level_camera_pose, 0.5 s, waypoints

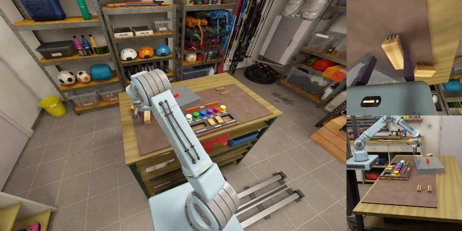R -208 594 589, 0 100 0, -99 0 -14, 65. Base. Camera 672, 0 71 70, 100 0 0
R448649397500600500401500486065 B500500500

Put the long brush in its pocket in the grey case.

R449656406500600500401500485054
